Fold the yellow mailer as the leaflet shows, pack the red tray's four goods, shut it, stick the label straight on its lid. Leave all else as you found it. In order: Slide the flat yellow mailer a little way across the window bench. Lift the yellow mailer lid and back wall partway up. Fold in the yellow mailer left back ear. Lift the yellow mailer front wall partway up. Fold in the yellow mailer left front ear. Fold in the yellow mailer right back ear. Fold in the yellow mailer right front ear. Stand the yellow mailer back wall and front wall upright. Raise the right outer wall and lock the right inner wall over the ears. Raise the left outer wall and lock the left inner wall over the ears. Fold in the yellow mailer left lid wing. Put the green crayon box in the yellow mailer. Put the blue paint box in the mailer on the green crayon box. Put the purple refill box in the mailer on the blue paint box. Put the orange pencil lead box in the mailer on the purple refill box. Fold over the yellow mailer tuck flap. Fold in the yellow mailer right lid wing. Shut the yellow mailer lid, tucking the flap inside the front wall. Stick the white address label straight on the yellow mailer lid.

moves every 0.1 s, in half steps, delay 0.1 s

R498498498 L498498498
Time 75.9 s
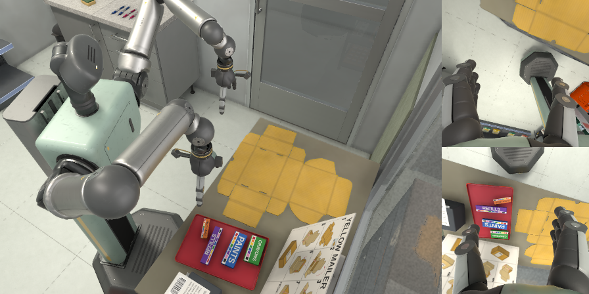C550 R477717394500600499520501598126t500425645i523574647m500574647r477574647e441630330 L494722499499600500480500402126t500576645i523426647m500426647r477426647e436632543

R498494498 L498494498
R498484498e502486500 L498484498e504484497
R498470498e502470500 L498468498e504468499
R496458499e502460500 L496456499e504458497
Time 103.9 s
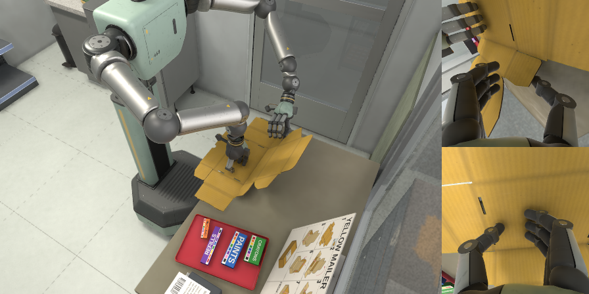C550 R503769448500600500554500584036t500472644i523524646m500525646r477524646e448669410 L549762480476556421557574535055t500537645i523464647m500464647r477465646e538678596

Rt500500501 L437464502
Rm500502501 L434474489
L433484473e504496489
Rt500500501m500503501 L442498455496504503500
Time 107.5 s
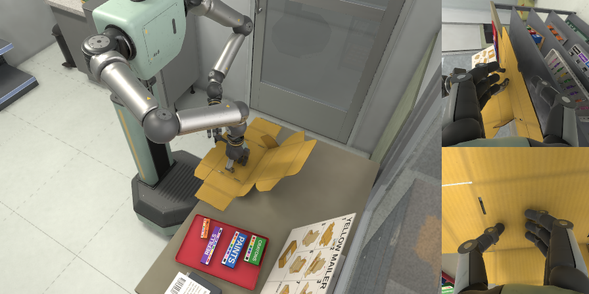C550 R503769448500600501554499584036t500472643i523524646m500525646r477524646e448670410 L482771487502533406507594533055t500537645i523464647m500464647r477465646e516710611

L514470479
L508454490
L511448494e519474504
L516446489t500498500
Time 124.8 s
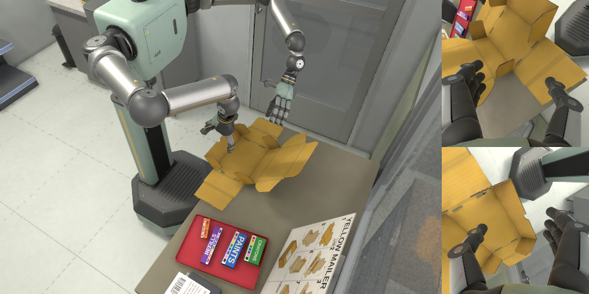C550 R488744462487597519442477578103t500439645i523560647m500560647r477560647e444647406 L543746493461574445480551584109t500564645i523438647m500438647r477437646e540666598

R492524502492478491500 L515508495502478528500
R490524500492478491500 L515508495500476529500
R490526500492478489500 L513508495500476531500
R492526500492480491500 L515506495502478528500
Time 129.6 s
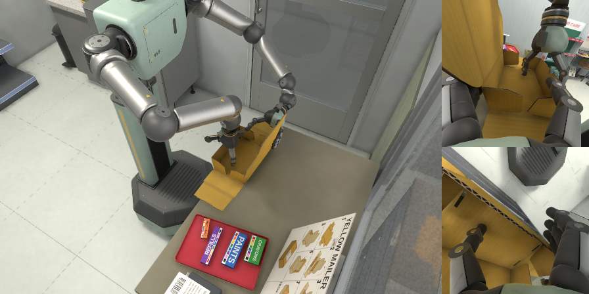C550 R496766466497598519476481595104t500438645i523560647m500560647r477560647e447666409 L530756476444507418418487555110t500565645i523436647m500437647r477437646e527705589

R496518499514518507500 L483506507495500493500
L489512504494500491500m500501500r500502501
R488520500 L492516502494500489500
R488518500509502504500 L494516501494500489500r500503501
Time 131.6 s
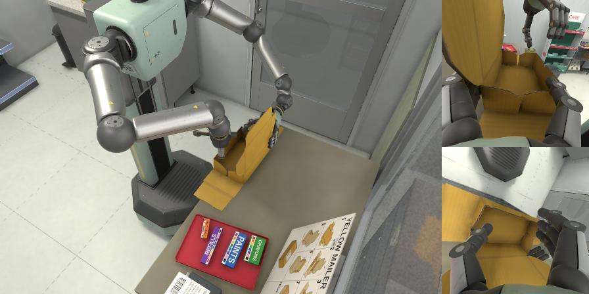C550 R489742454504588547503453588077t500450645i523545647m500545647r477544647e422659394 L527758478443507418418497557110t500564645i523437646m500437646r477437647e527705592

R456500442526524497500t500508500i500495500m500495500r500495500
R456504446526524497500t500509500i500496500m500496500r500496500
R459510447525526495500t500499500i500499500m500499500r500499500 Lt500499501
R460518451525524491500t500507499i500493499m500493499r500494499
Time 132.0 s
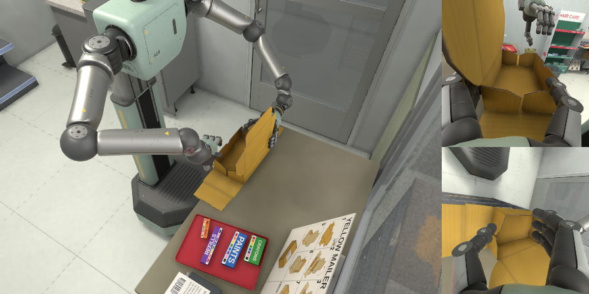C550 R479743442517577562518436575062t500458645i523537647m500537647r477537647e398663390 L527758478443507418418497557109t500564645i523437646m500437646r477437647e527705592

R463528457522522489500t500501500i500499500m500498500r500499500
R463538460522524487500t500505500r500499500
R462540465523524483500t500510499i500497499m500497499r500496500
R462540465523524483500t500519496i500491498m500491498r500490498
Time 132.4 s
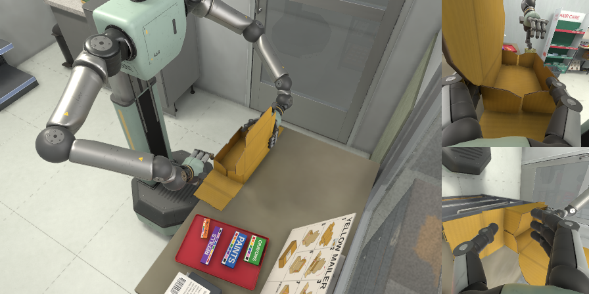C550 R472749433535563570523422558056t500461645i523535647m500534647r477535646e380666392 L527758478443507418418497557110t500565645i523437646m500437646r477437647e527705592

R462542465521524484500t500501500i500501500m500502500r500501500
R464542464521524484500t500495501
R464542464521524484500
R462542465521524484500 Lt500498500
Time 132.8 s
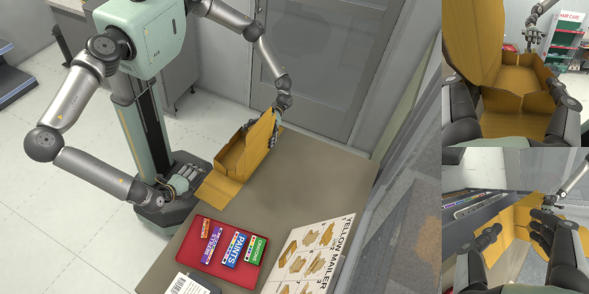C550 R464758424555545571522411540051t500466644i523534646m500534646r477534646e369669395 L527758478443507418418497557110t500565645i523437646m500437646r477437647e527705592

R465540466523524481500
R465542468523524481500
R465542468521524484500
R467542468521524484500
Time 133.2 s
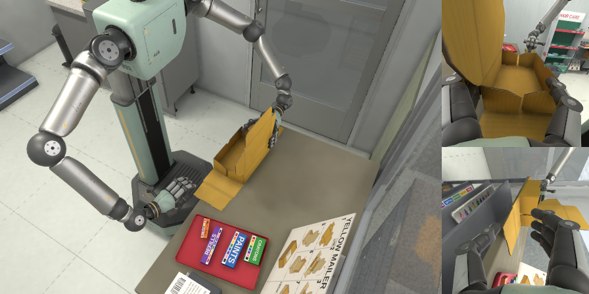C550 R456767416571525566515403520055t500463645i523535646m500536647r477535646e367677398 L527758478443507418418497557110t500565645i523437646m500437646r477437647e527705591

R471542475519522484500e502596538
R475546487516520487500e502600549
R484550499510518490500 Lm500500501
R491556508505514495500
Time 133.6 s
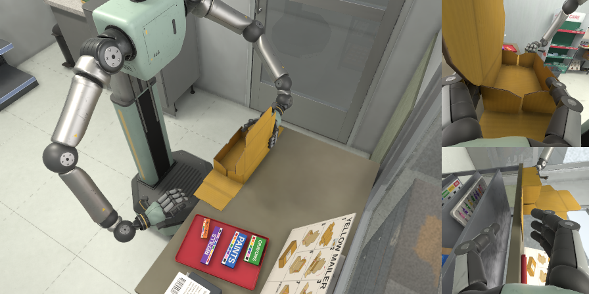C550 R450777411582509557507400506055t500463645i523535646m500536647r477535646e367697405 L527758478443507418418497557110t500565645i523437646m500437646r477437647e527705592

R497558515504510497500
R502554518502508500500 Lm500500499
R503534514 Lm500500499
R501510506498502500500 Lt500499501
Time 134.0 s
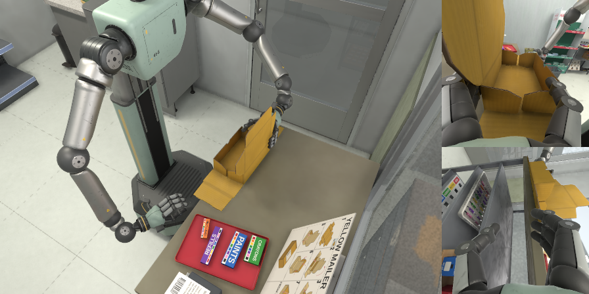C550 R449789414586507551506400503055t500463645i523535647m500536647r477535646e368711416 L527758478443507418418497557110t500564645i523437646m500437647r477437647e527705591

hold
Lr500504500
hold
hold
R502498502 Lr500504501
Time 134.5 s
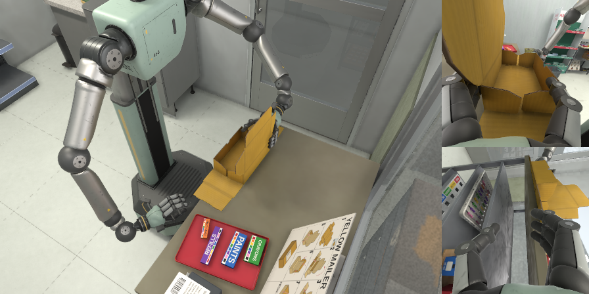C550 R450790414586507551506400504055t500463645i523535647m500536647r477535646e368712416 L527758478443507418418497557111t500565645i523437646m500437646r477437646e527705591

hold
R502498502 Lt500498500
hold
hold
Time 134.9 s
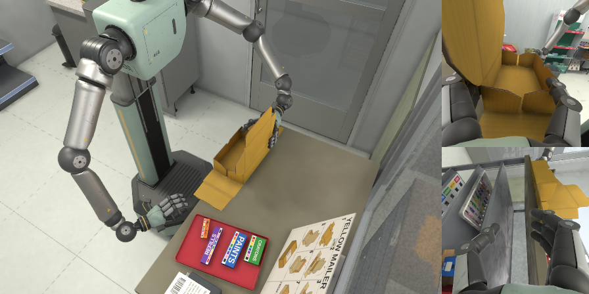C550 R450789414586507551506400504055t500463645i523535647m500536647r477535646e368712416 L526758478443507418418497557110t500565645i523437646m500437646r477437646e527705591

hold
R520496520
R542492536
R542480536
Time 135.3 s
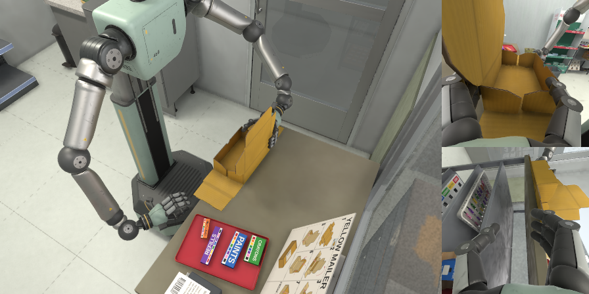C550 R453789417586507551506400504055t500463645i523535647m500536647r477535646e369711415 L526758478443507418418497557110t500564645i523437646m500437646r477437646e527705591

R527466525
R515450515500496498500
R510438508498492498500 Lr500505501
R512434508494484499500
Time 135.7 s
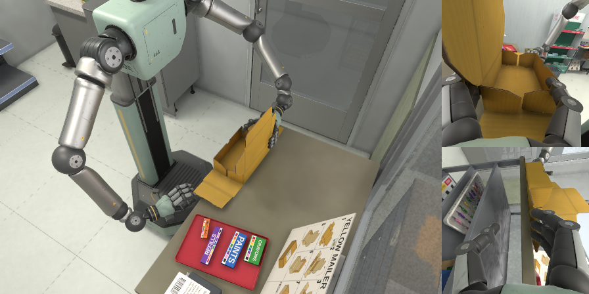C550 R459781422585507552506400504055t500463645i523535647m500536647r477535646e369704409 L526758478443507418418497557110t500565645i523437646m500437646r477437646e527705591

R514438509489474498500 Lr500505502
R516448511489468496500
R518458511487466496500 Lt500498501m500501501
R520464510487464496500r500501501
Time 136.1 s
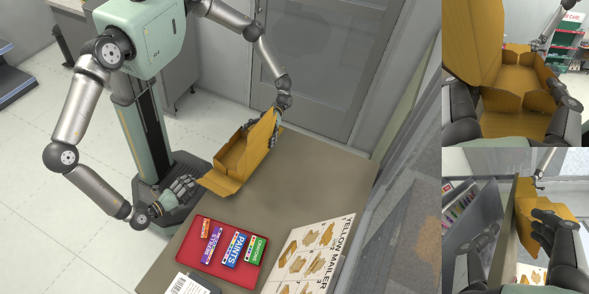C550 R461769424574510567502401512055t500463645i523535647m500536647r477535646e370691401 L527758478443507418418497557112t500566644i523437646m500436646r477436647e527705592

R520468510487464496500 Lt500497501m500502501
R521472512485464497500 Lr500506501
R521474514485464497500 Lt500497501
R525476511487466498500r500502500
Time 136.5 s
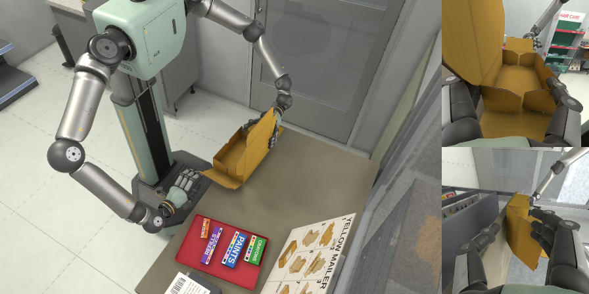C550 R465762426554515582494403522055t500463645i523535646m500536647r477535647e379683396 L527758477443507418418497557111t500565645i523437646m500437647r477437647e527705591

R528478507488470500500 Lm500501500
R540482498492480500500
R553486489494490501500
R553488491
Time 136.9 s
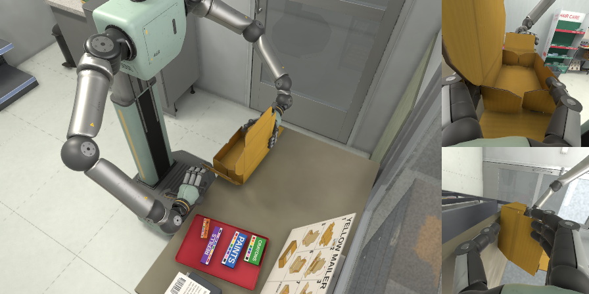C550 R472758426539521590489404527055t500463645i523535647m500536647r477535647e392677393 L526758478443507418418497557110t500565645i523437646m500437647r477438647e527705592

R552484496499504504500
R545484509500510508500e514496499 Lm500500499r500504500
R539480523500512510500
R537478531498514511500r500502500
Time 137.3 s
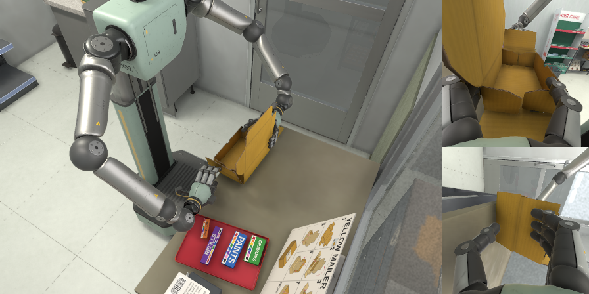C550 R483755426541524588495404528055t500463645i523535646m500536647r477535646e398677393 L527758478443507418418497557110t500565645i523437646m500437646r477437647e527705592

R535480534496516513500 Lm500500501
R531484531491518516500 Lm500500501
R526488529486518519500
R522492530480516522500
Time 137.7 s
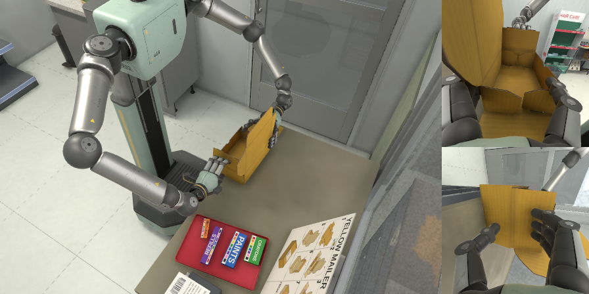C550 R490752432549533581509406533055t500463645i523535646m500536647r477536646e395673392 L526758478443507418418497557110t500565645i523437646m500436647r477437646e526705592

R520494529476516523500
R517498523474512522500
R514500520472506522500r500499500e526462497 Lt500498500
R514500520470502522500 Lm500501500r500506502
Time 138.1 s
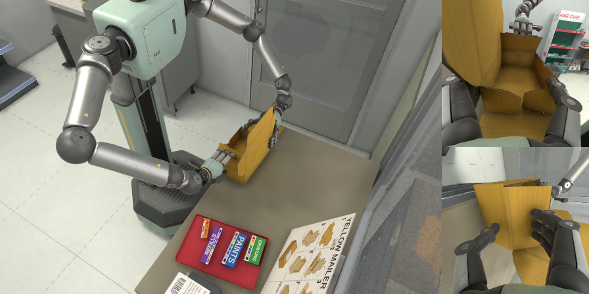C550 R494752437549554568528416547055t500463645i523534646m500536647r477537646e394666391 L526758478443507418418497557110t500564645i523437646m500436647r477437646e526705592

R512502518469502520500i500502501 Lt500498500
R506502511480500514500i500503501
hold
hold
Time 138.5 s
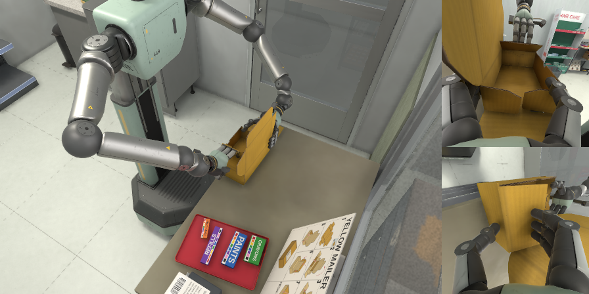C550 R496752439542571557538429560055t500463645i523535647m500536647r477536646e400659390 L527758478443507418418497557110t500564645i523437646m500437647r477437647e526704591

hold
R503506505487506507500t500501500i500499500m500498500r500498500
R504512509475510515500t500505500i500495500m500495500r500495500 Lt500499500
R506512509469512518500i500495500
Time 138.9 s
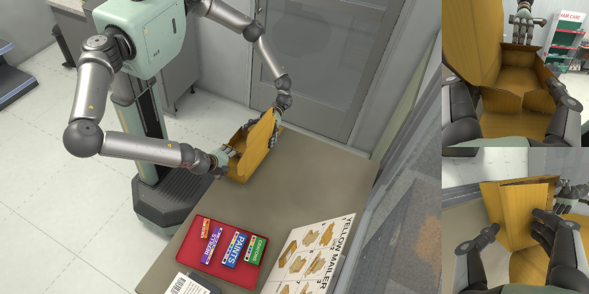C550 R496753439540575552542435563054t500464645i523536647m500535647r477535647e402659390 L526758478443507418418497556110t500564645i523437646m500437647r477437647e526704591

R505512507467512517500t500505500i500495500m500495500r500495500
R503514505468514515500t500505500i500495500m500495500r500495500
R501516504470516512500t500505500i500495500m500495500r500495500e558482513 Le499504496
R497518505467514509500t500505500i500499500m500499500r500495500
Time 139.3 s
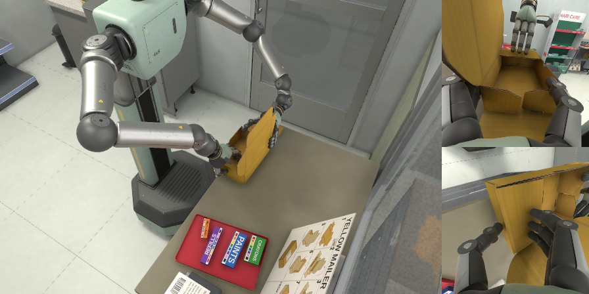C550 R497756440534589529555456571043t500469645i523532647m500530647r477529647e411655392 L527758478444507418417497556110t500564645i523437646m500437647r477437647e526705591

R497518505466514505500t500505500i500501500r500495500 Lt500499501
R495522505468512502500t500505500m500501500r500495500 Lt500499501r500506501
R493524504467508498500t500499500i500499500m500499500r500499500
R493524504467504497500t500504499i500496499m500496499r500497499
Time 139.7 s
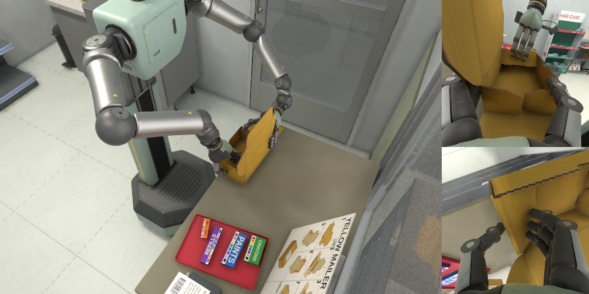C550 R496760440534594502563475574037t500474645i523532647m500529647r477525647e423653395 L527758478443507418418497557111t500565645i523437646m500437647r477437647e526705591

R491524504471502496500m500497500 Lm500501500
R491520504474500495500m500498500r500499500e554508524
R491518504476498495500t500504499i500498500m500498500r500498500e546514523
R492514502480498494500i500498500e527526515
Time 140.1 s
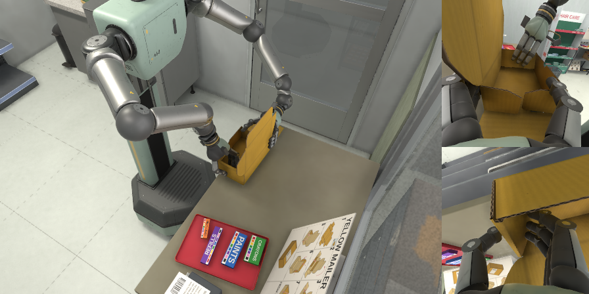C550 R495764440538591482563489577032t500477644i523529646m500526646r477524646e434655400 L527758478443507418418497557111t500566645i523437646m500437647r477437647e527705592

R492510500484498493500i500498500m500498500r500498500e510534508 Lt500497501
R492508502489498496500t500503500i500497500m500497500r500497500e507528503
Rt500503500i500497500m500497500e504514501
R496504501500500500500t500504499i500496500m500496500r500496500
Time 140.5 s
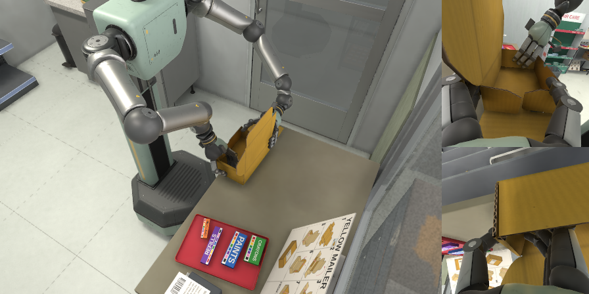C550 R495765440543586473561494579027t500480643i523527646m500524646r477522646e438660402 L527758478443507418418497557111t500565645i523437646m500437647r477437647e527705592

Rt500505499i500496500m500496500r500496500 Lm500501500
Rt500506498i500496500m500496499r500495499 Lr500506500
Rt500507498i500496500m500496499r500495499
R498500500t500508498i500496500m500495499r500495499 Lt500497500
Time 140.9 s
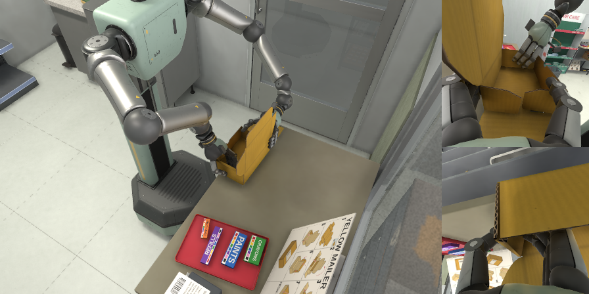C550 R494765440543586473561494579022t500482643i523523646m500521646r477519646e438660401 L526758478443507418418497557111t500565645i523437646m500437646r477437646e527705592

Rt500509497m500495499r500494498 Lr500506501
Rt500509497i500496499m500495499r500494498
Rt500510497i500496499m500495499r500493498
R496498501505494495500t500510497i500496499 Lr500506502
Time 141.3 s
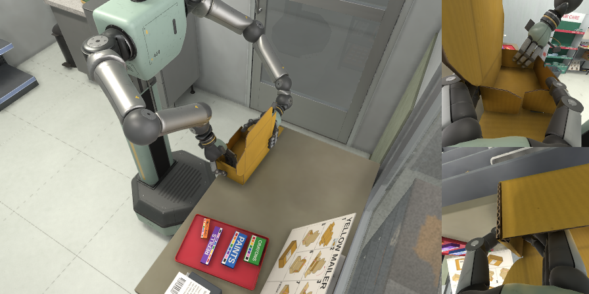C550 R494766439542587473561494579016t500484643i523519646m500518646r477517646e437660401 L526758477443507418418497557110t500565645i523437646m500437646r477437646e527705591

R496494499512488489500t500511496i500496499m500496499r500492498e421508463
R495492497514486489500t500511496i500496499m500495499r500492498e404518460 Lt500497501
R495494497514486489500t500511496i500496499m500495499r500491498e412514471
R498496498512488489500t500511496i500496499m500495499r500490497e427514482
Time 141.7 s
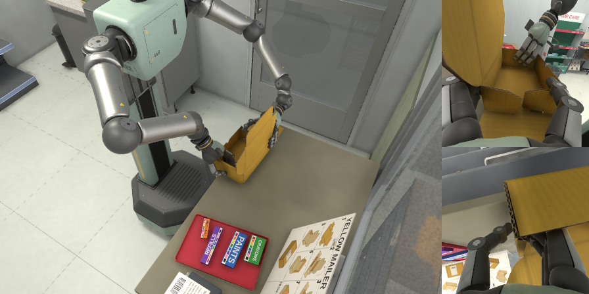C550 R493765439549586484554484583009t500489642i523515645m500515645r477515646e424662395 L526758478443507418418497557110t500565645i523437646m500437646r477437647e527705592

R500496500509492492500t500511495i500496499m500495498r500489496
R501498504498500500500t500512495i500496499m500495498r500489496e494518501
R503502505485508509500t500512495m500494498r500488495 Lr500505501
R504504507482510514500t500513494i500496499r500488495
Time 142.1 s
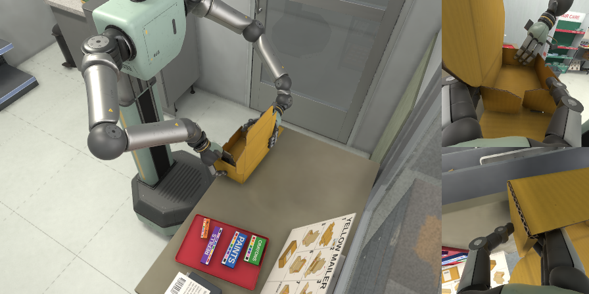C550 R493765439551585487551482584005t500491642i523512644m500513645r477513646e415665393 L526758478443507418418497557110t500565645i523437646m500437646r477437647e527705592

R505502507482510514500t500514494i500496499m500494498r500488495
R505498507487508509500t500516493i500496499
Rt500517492i500495499m500494499r500488496
Rt500519490i500495498m500494498r500488495
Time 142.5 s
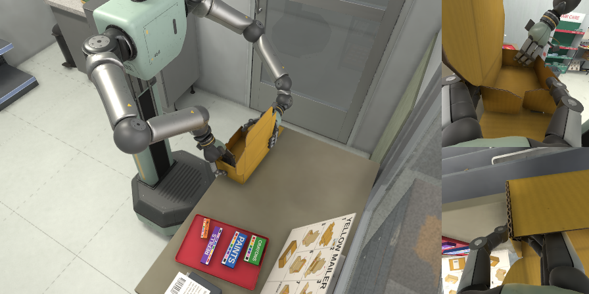C550 R494766439543587475557495582005t500489643i523511644m500512645r477512645e430666398 L527758478443507418418497557110t500565645i523437646m500437646r477437647e527705592

Rt500520490i500495498m500493498r500487495 Lt500496502
Rt500521489i500494497m500492497r500486494 Lm500500501
hold
Rt500522488i500493497r500485494 Lm500501500
Rm500491497 L498508500m500501500
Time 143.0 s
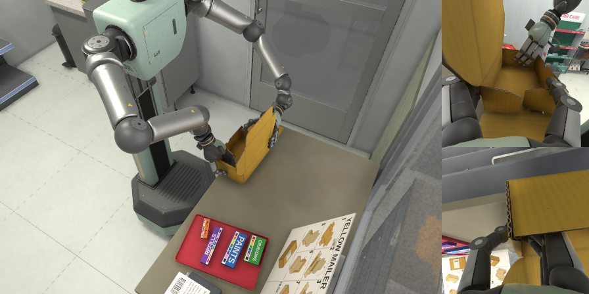C550 R494766439543587475557495582004t500490643i523511644m500511645r477512646e431666399 L526758478443507418418497557111t500565645i523437646m500437647r477437647e527705592

Rt500518491i500495498m500494498r500487495 L500496498500500498500
Rt500514493i500497499m500496499r500490496 L505482495502502502500t500495501
R500498502t500511496i500499500m500498500r500491497 L511474492500502502500
Rt500509497i500499500m500499500r500492497 L515472495498500500500t500499500r500503501
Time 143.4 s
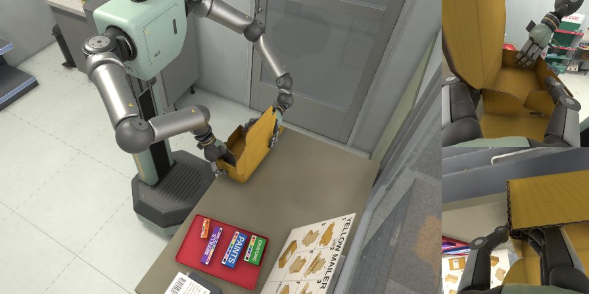C550 R494766440543587476557495582005t500490643i523511644m500512646r477512646e431666399 L528756477443508419418495557107t500562646i523437646m500437647r477439647e527704592

Rt500508497i500499500 L524478516498496500500t500502499
Rt500507497m500499499r500493497 L534484538500492500500t500503499r500498500
Rt500506497i500499499 L543492561500490500500r500497499
Rt500505498m500499500 L544494569500488500500r500497499
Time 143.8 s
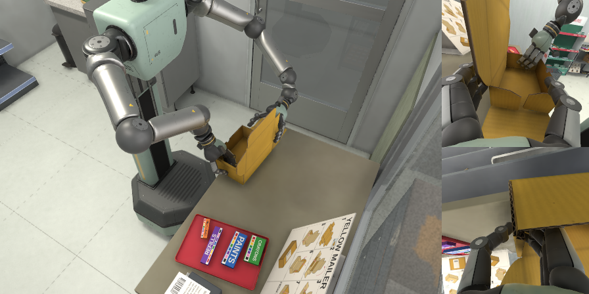C550 R494765439543587475557495582006t500490644i523513645m500513646r477512646e431666399 L534752482446508416416494554108t500563646i523437646m500437647r477440648e528702595

L528496545
Rr500493498 L509496515r500498500
Ri500497500 Lr500499500
Rr500494498
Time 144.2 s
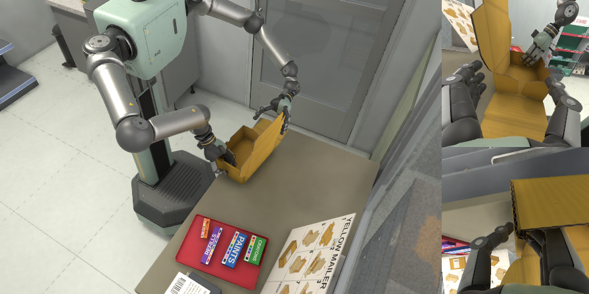C550 R494765440543587475557495582006t500490644i523513645m500513646r477512646e431666399 L540751490449508414414494550109t500564645i523437646m500437647r477437647e527700602

hold
Ri500497499
R496500501 L496500503
hold
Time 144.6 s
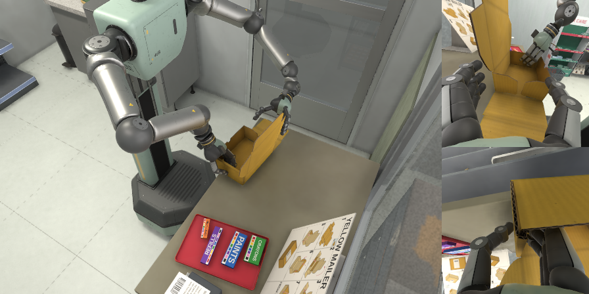C550 R494766439543587475557495582006t500489644i523513645m500513646r477512646e431666399 L540751490449508414414494550109t500564645i523437646m500437647r477437647e527700602

hold
R496500501 L498498500
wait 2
L493490516493502485500t500497500i500504500m500503500r500503500
L488484531486506472500t500493500i500507500m500506500r500506500
